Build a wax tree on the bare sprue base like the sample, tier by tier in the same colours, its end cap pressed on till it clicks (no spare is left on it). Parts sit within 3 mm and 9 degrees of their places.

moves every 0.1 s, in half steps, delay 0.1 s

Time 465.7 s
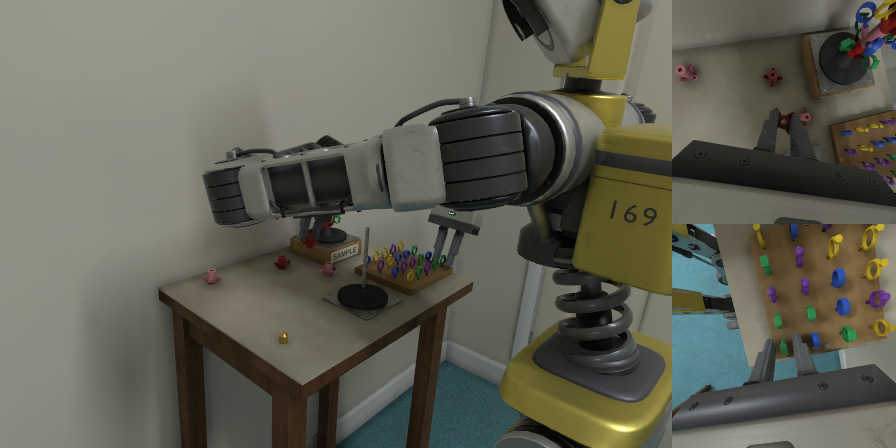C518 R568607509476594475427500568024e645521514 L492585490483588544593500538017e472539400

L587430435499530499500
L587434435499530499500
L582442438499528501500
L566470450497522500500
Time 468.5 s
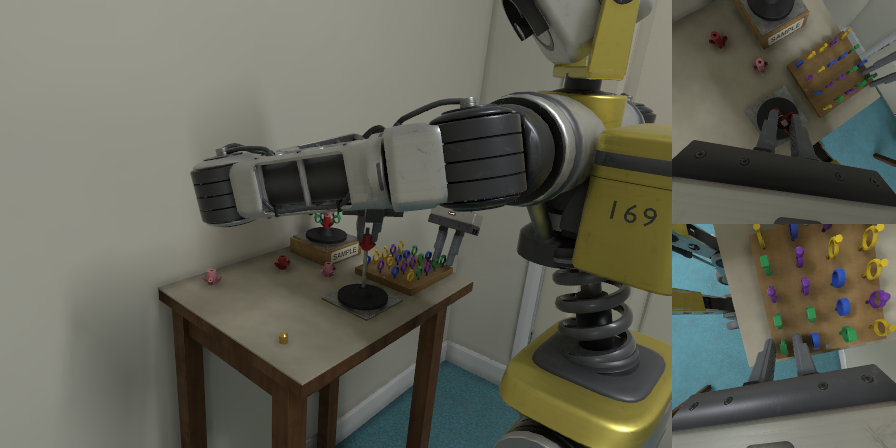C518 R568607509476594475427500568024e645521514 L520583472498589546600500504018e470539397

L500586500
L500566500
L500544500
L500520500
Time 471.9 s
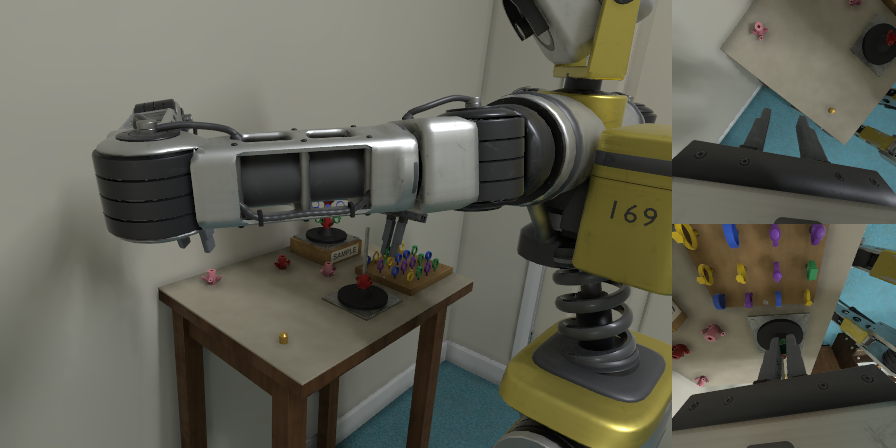C518 R532594483477592468581500442008e609518520 L447574434510594533595500470036e464525348

R473528476496514504500
R489516489
hold
hold
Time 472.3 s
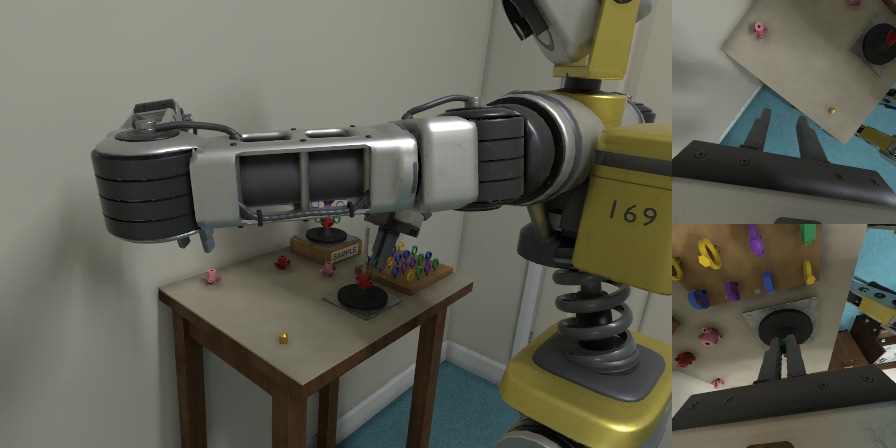C518 R527598479471590468574500433008e605520519 L447574434510594533595500470036e464525348

R500502497
R499504496
R496506496
R494508494
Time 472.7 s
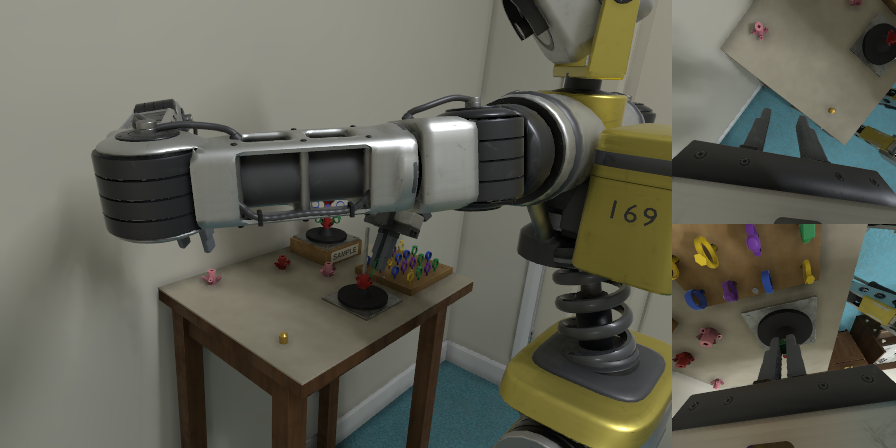C518 R527599478471590468574500433008e604520519 L447574434510594533595500470036e464525348

R493510493
R494508494
R497504497
hold
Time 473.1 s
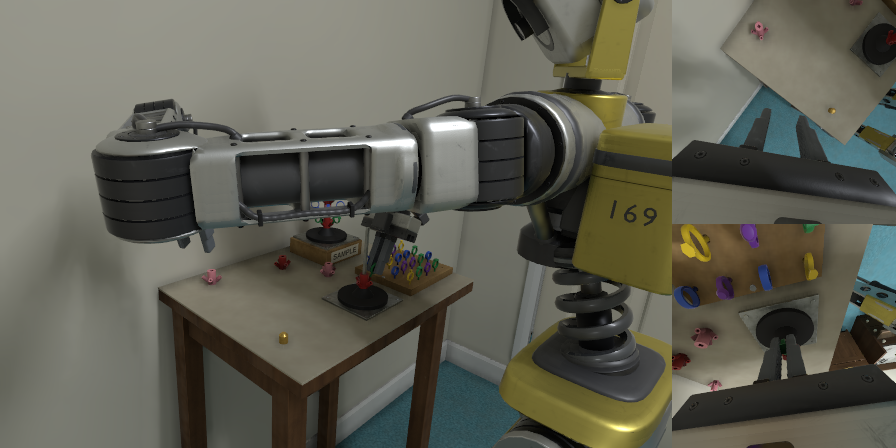C518 R525601477471590468574500433008e602521519 L447574434510594533595500470036e465525348

hold
R500500500500500500515
hold
hold
hold
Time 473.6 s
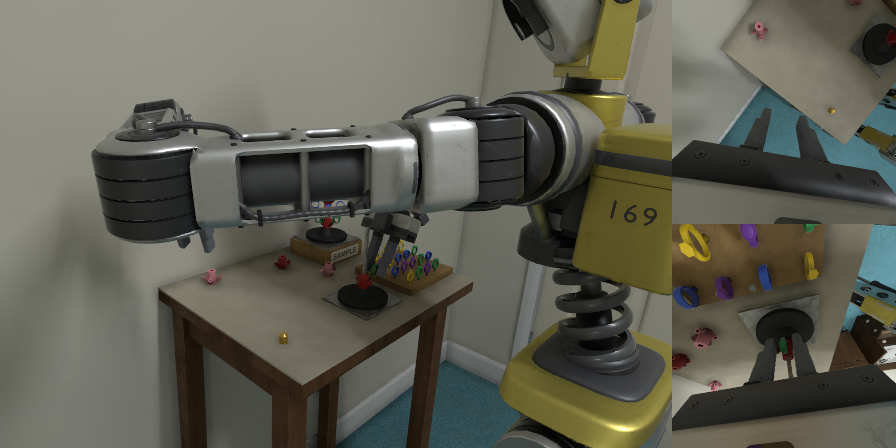C518 R525601477471590468574500433023e602521519 L447574434510594533595500470036e465525348

R501496501
R508472509
R518448519501494499500
R534450526509462494500
R546466530516428490500
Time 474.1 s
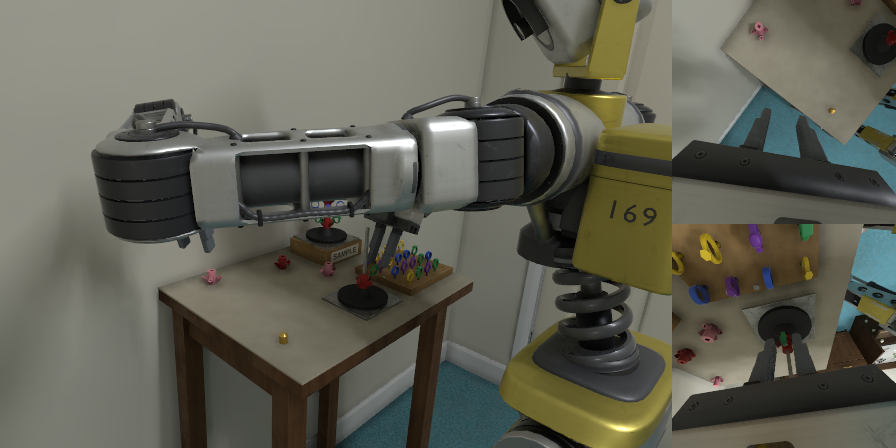C518 R527595479472591468575500434023e606518519 L447574434510594533595500470036e464525348

R548484529521410490500e489482497
R545496529524404493500e479482495
R543500530525402498500e486488497
R542502532524400502500e499484499
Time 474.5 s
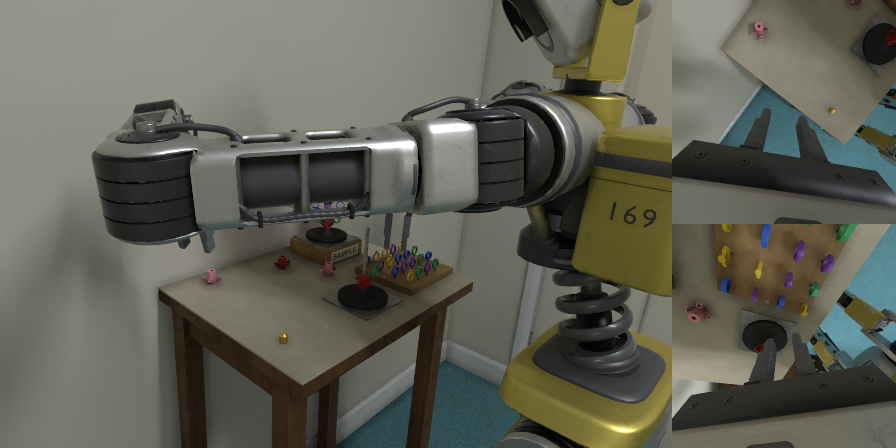C518 R538590485497596473600501491023e605515519 L447574434510594533595500470036e464526348

R539502532524400507500
R535500530522400512500
R535500530518400516500
R534500529515402519500e559492504
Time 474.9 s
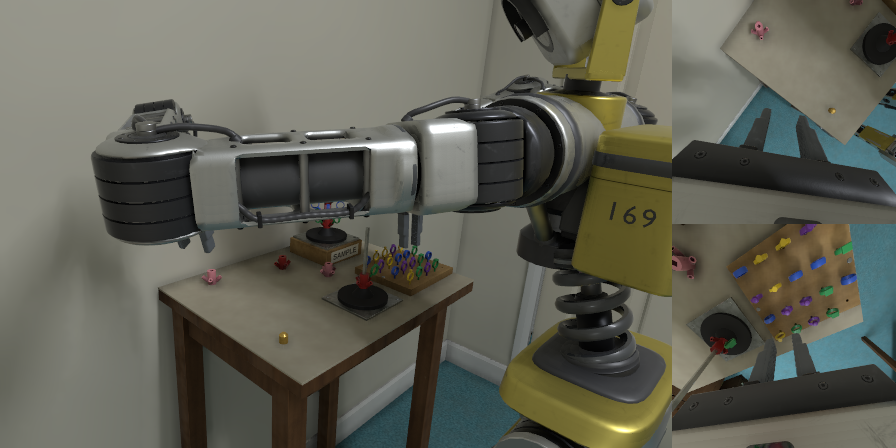C518 R546590492505600493578501562023e608512519 L447574434510594533595500470036e464526348

R531500526512402521500e571494501
R528500523508402523500e585506498
R528500520502404523500e588514493
R528500517498408524500e586516486
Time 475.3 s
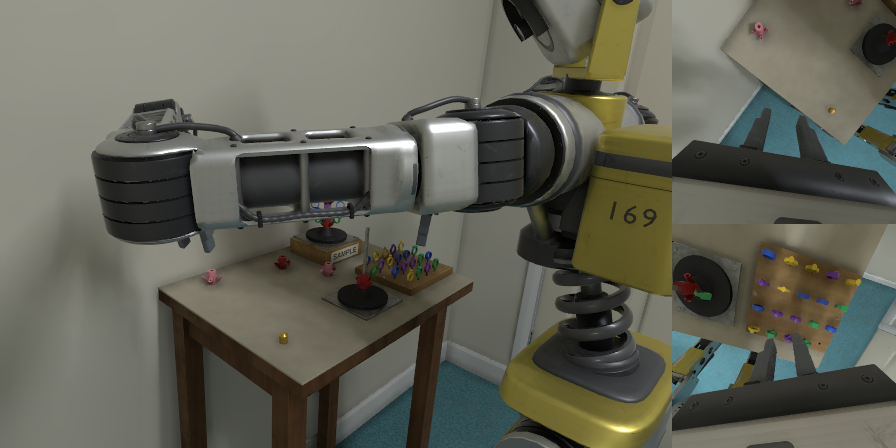C518 R553590498490599501515500599023e624512519 L447574434510594533595500470036e464526348

R528500515494414523500
R527500513493418518500
R525514512493426515500
R520550509493442513500
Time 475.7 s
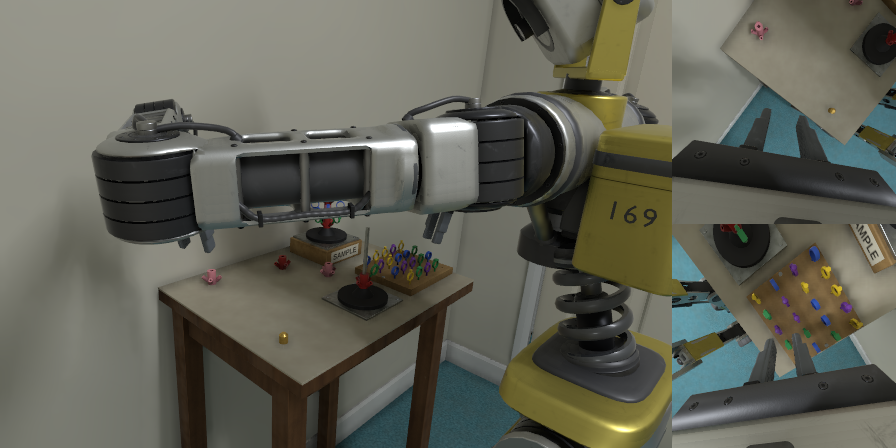C518 R560590501477596486451501587023e641516516 L447574434510594533595500470036e465526348

R513574504494462508500
R506572503497482503500
R501552501e477508508
R500524500e487498504
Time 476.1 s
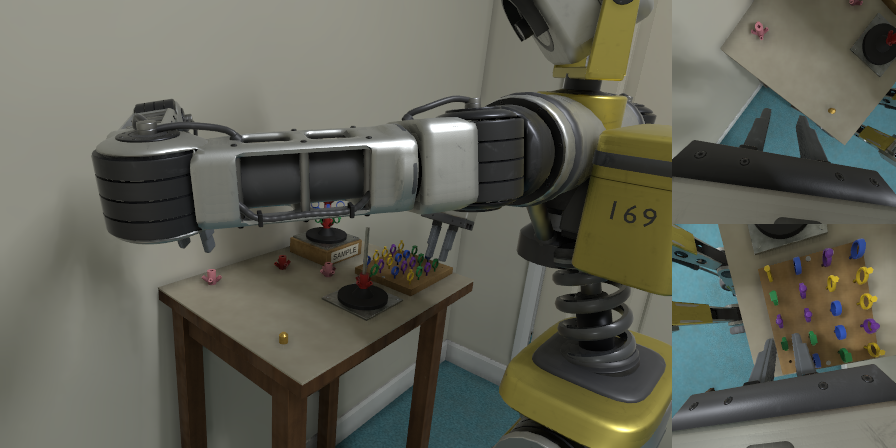C518 R563603503476594475427500568023e641521516 L447574434510594533595500470036e464525348

Re496498501
hold
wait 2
R500500500500500500485
hold
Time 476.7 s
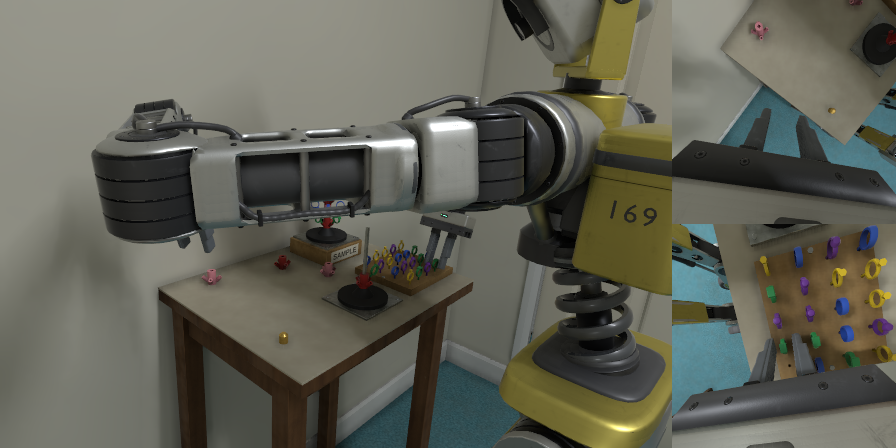C518 R563606503477594475427500568023e639521516 L447574434510594533595500470036e465525348

hold
R500500500500500500497
hold
hold
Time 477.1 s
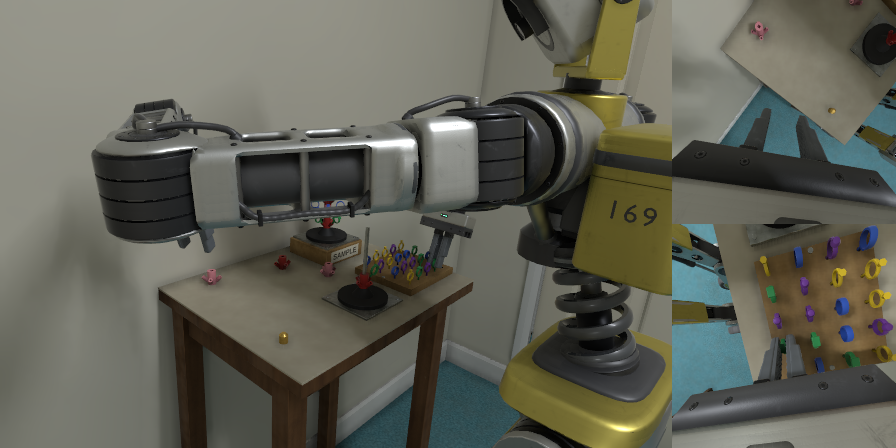C518 R563606503477594475427500568008e639521516 L447574434510594533595500470036e464525348

R500498500
R500476500
R499446499
R483426494506514494500
R459420489512534486500
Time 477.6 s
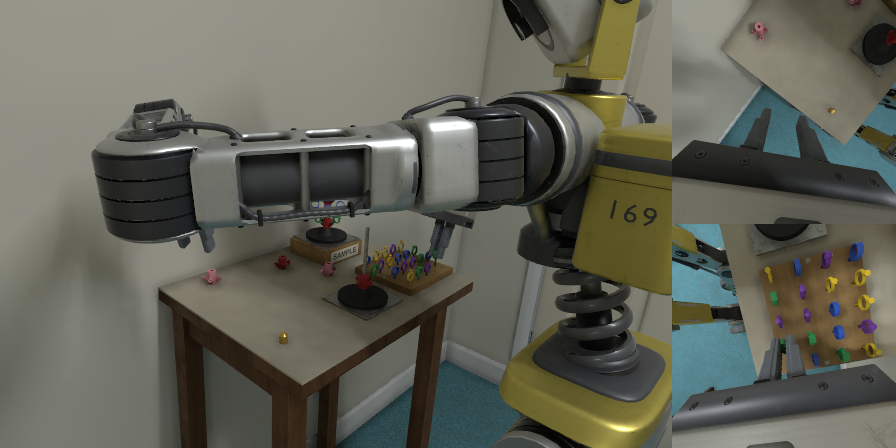C518 R562599502477594476428500569008e641520516 L447573434510594533595500470036e464525348

R439446484514552478500
R427482479516562473500
R421502476516570468500e346466510
R413508470512578463500e323476490
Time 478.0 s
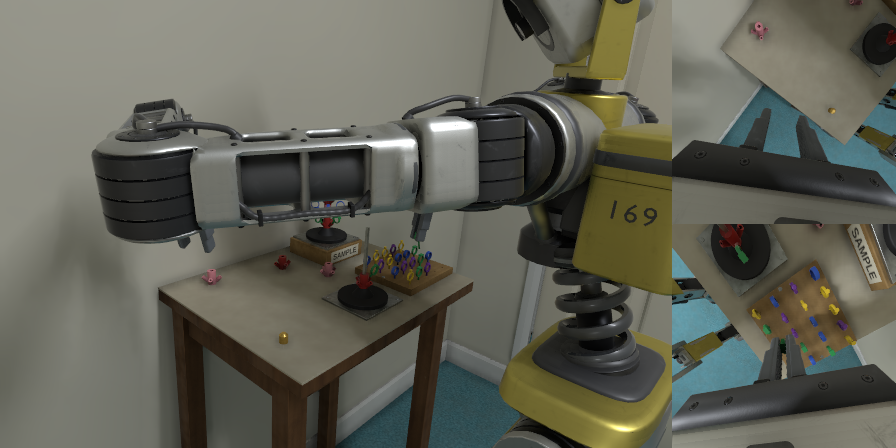C518 R548589499488599494461501592008e625512519 L447574434510594533595500470036e465525348

R406508466506584460500e321490468
R406508460501582460500
R407508456495576463500
R414510455491570467500
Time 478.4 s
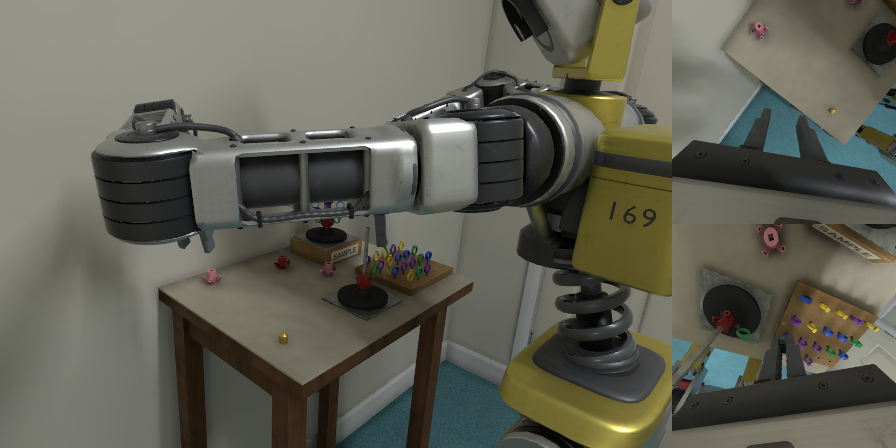C518 R528591491517598496522501598008e587510514 L447574434510594533595500470036e464526348

R421508459488562473500
R427508462486558477500
R455520465489544483500
R493534467494522491500e483526483
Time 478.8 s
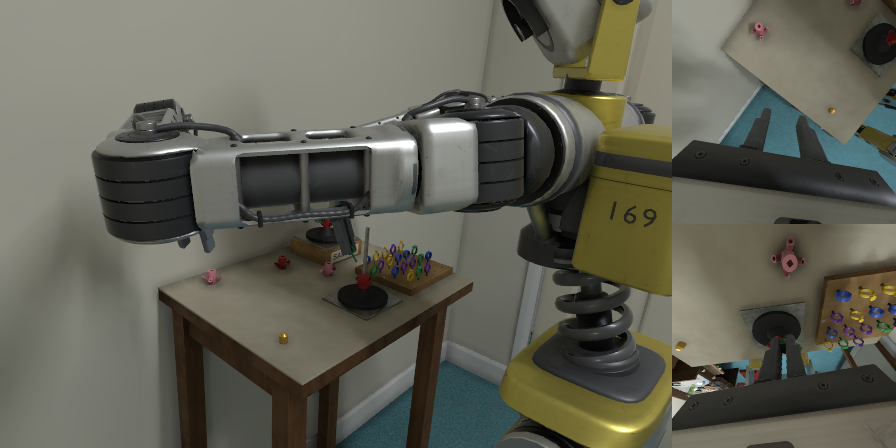C518 R511593482531592474563500578008e565521500 L447574434510594533595500470036e464526348

R510528479499508499500e501506501
R507512493
hold
hold
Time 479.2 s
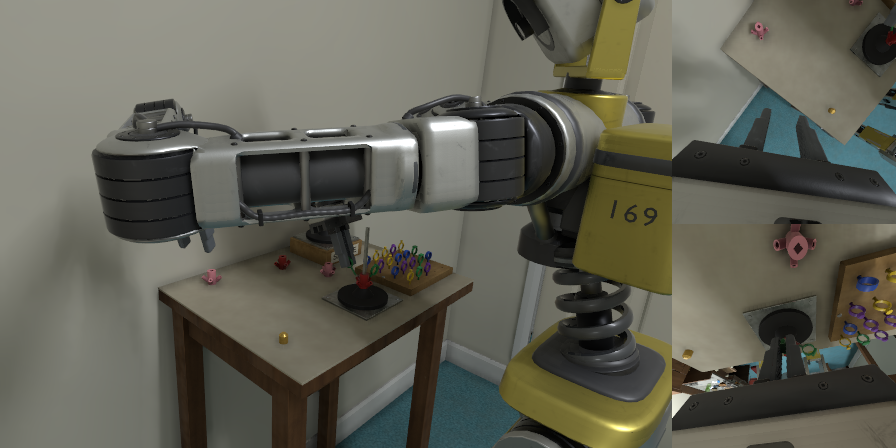C518 R512598478531590471568500573008e563524498 L447574434510594533595500470036e465525348

R503504500501500501500
R504506499
R506508497501500501500
R507508496
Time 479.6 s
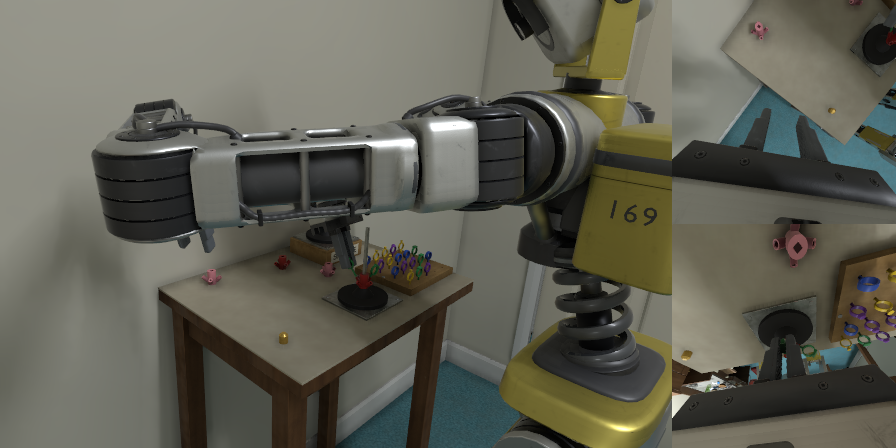C518 R513599478531591472568500573008e564524498 L447574434510594533595500470036e464525348

R507508493500498500500
R506508494
R503506497500498500500
hold
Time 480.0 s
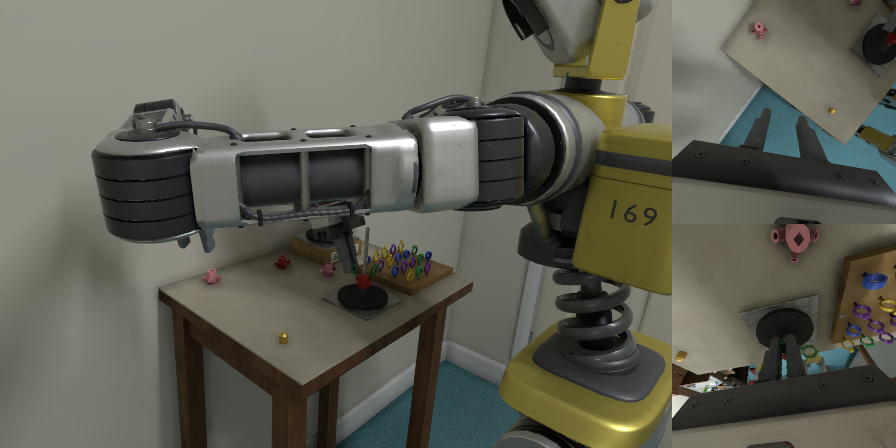C518 R514600477531591472567500574008e564524499 L447574434510594533595500470036e465525348

hold
R500500500500500500516
hold
hold
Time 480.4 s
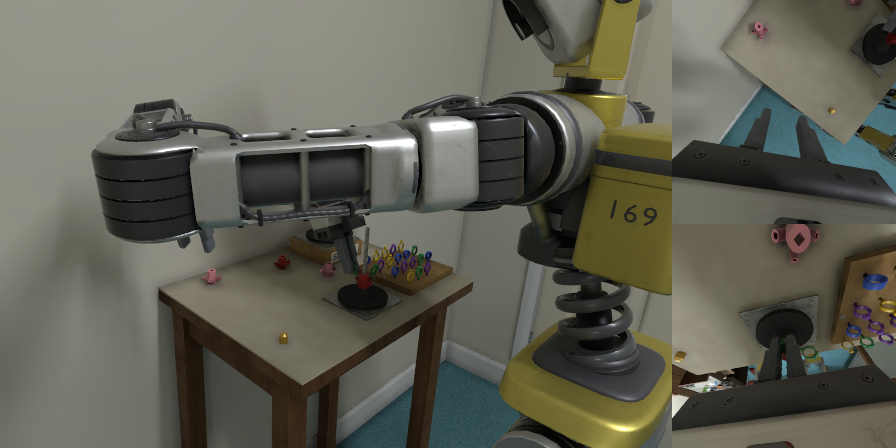C518 R514601477531591472567500574021e564525499 L447574434510594533595500470036e465525348

hold
R499496501
R491476506
R490456515500494503500
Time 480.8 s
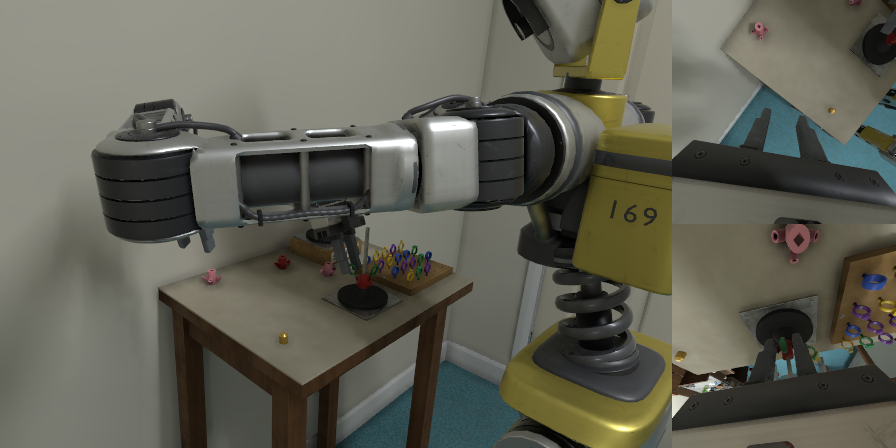C518 R514600477531591472567500574024e564524499 L447574434510594533595500470036e465525348

R512452536507472513500
R539460557515448521500
R563478565515432530500e581442558
R575494563512422536500
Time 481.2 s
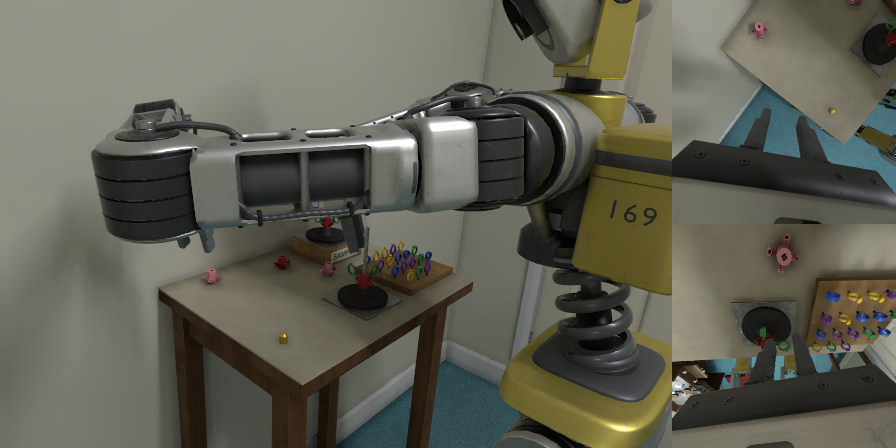C518 R519590486525596487544500590024e570516504 L447574434510594533595500470036e464525348

R580500559508418540500
R580502556501418541500
R578502552494418540500e665506541
R580500548490418538500e668516521
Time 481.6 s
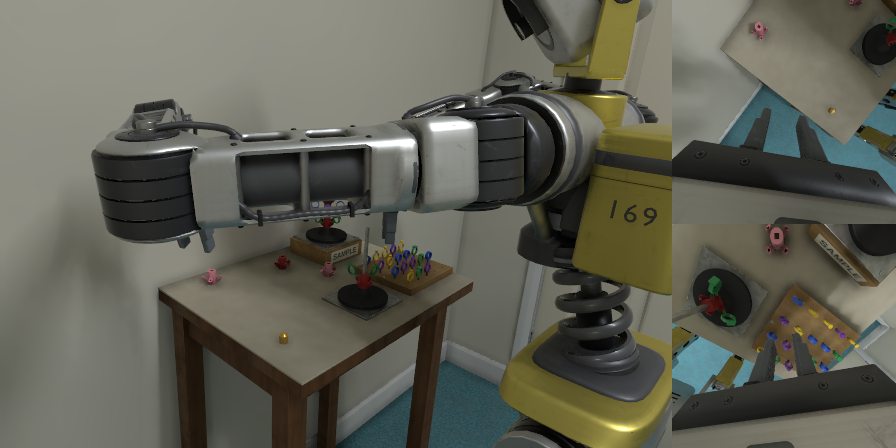C518 R536590499497600499483501599024e598510517 L447574434510594533595500470036e465525348

R574504542485424534500e644526502
R569508536481432527500
R553524529484446521500
R534554517490466513500
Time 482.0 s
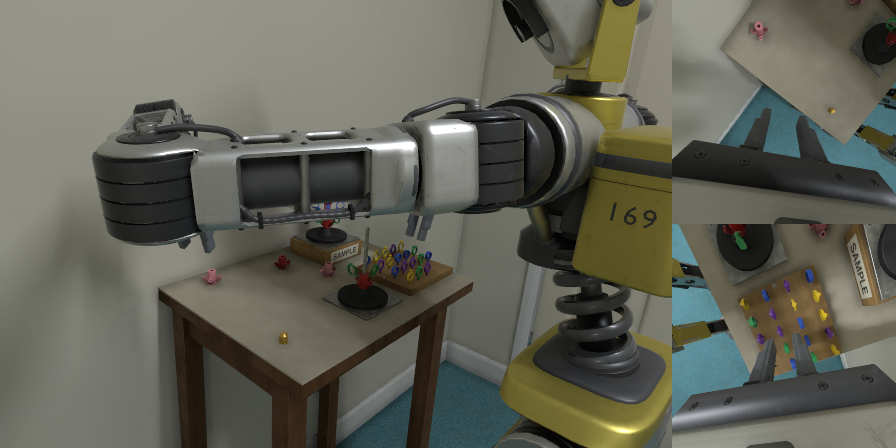C518 R552592508478596480435500576024e631515518 L447574434510594533595500470036e464526348

R515572507496484504500
R506566503
R501544501
R500518500
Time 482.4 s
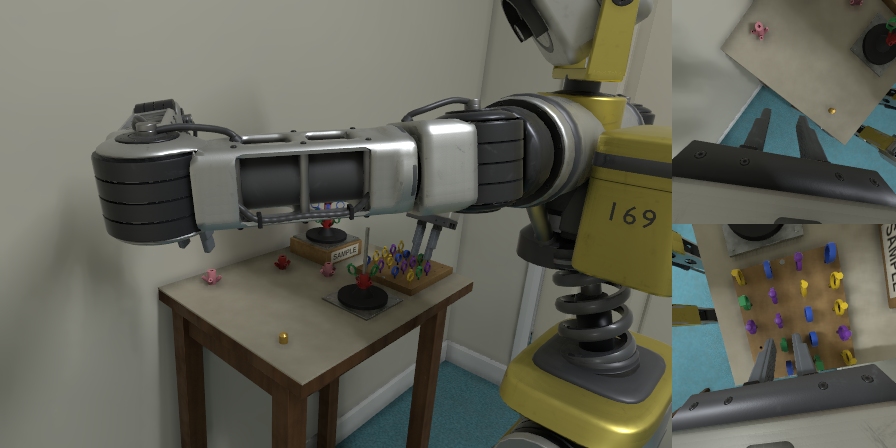C518 R556605509477594475427500568024e634522518 L447574434510594533595500470036e464526348

hold
R500500500
R500500500
R500500500500500500484
hold
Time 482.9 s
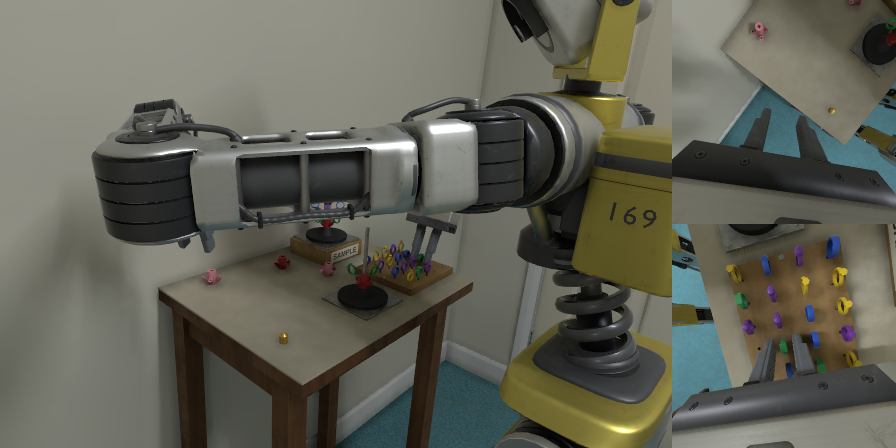C518 R556607509477594475427500568024e633523518 L447574434510594533595500470036e464526348

hold
hold
R500486500
R500458500e510480499
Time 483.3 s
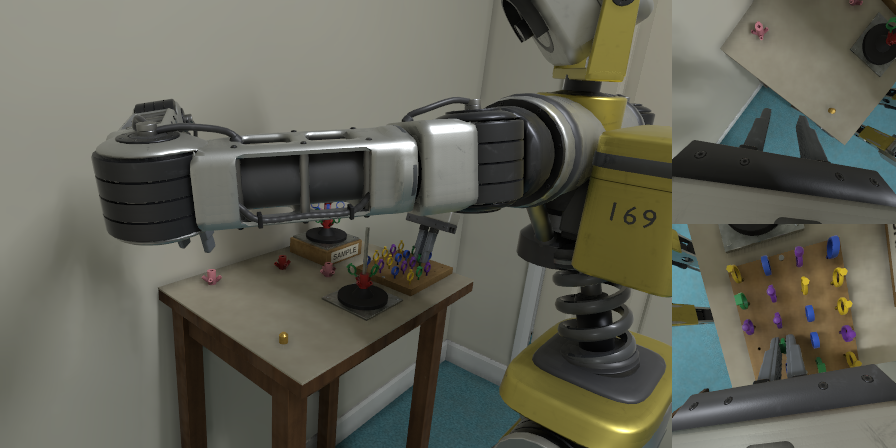C518 R556606509477594475427500568008e633523518 L447574434510594533595500470036e464526348

R493432490503500497500e507470499
R483418469509500492500e490460501
R471430442517500483500
R457464416527498474500
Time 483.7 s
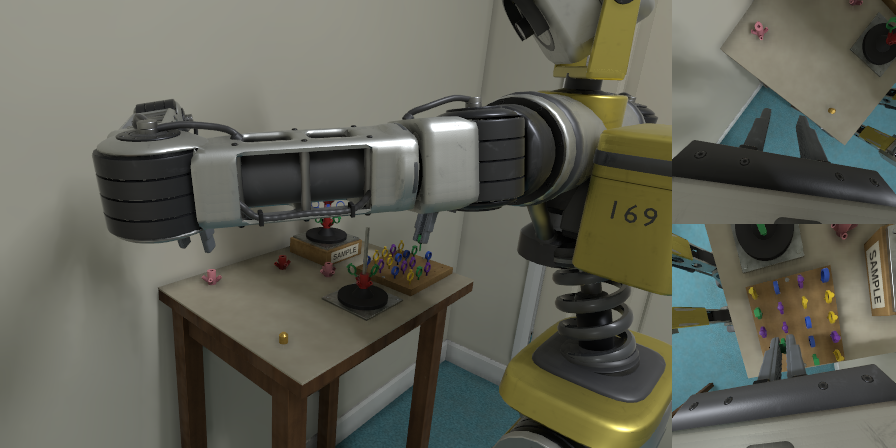C518 R553591505481596480427500568008e633517518 L447574434510594532595500470036e464525348

R448492400533500471500
R445500395533500471500
R445500395533500471500e306468449
R445498395534502469500
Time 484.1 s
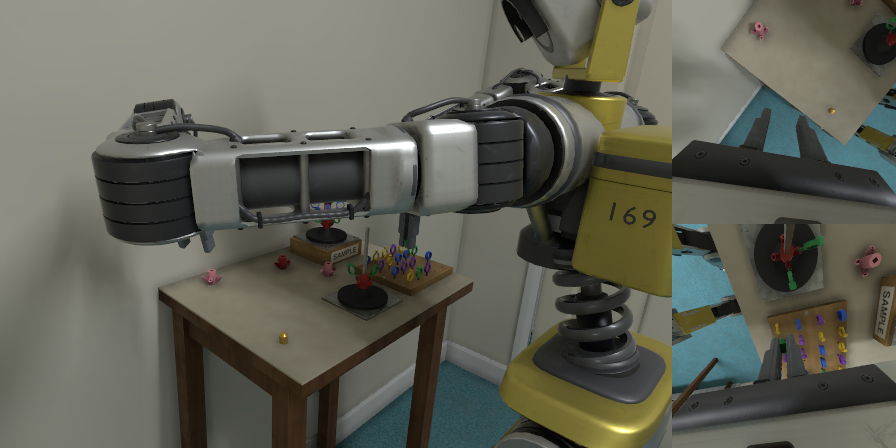C518 R541589483503600503426500567008e602509518 L447574434510594533595500470036e464526348

R439500397533502471500
R425504408529500472500
R409512429522498479500
R396524462514498489500e414538394
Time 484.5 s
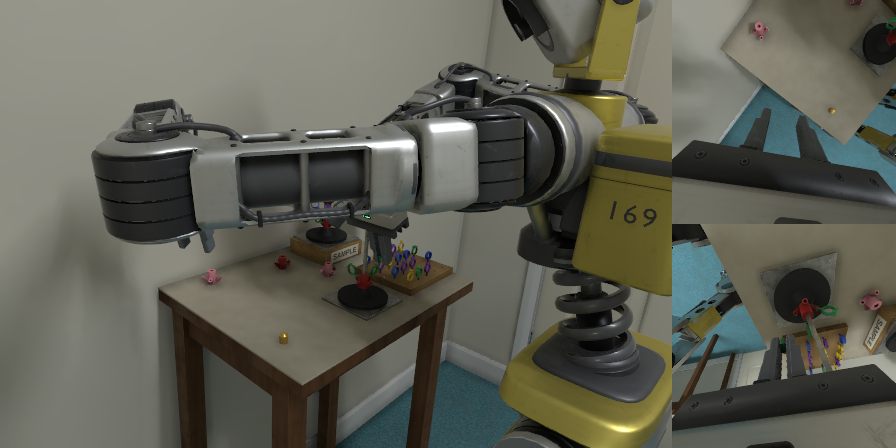C518 R526589463525593527427500568008e563508497 L447574434510594533595500470036e464525348

R414534494507498496500
R463540519501498499500
R498536527
R505520517
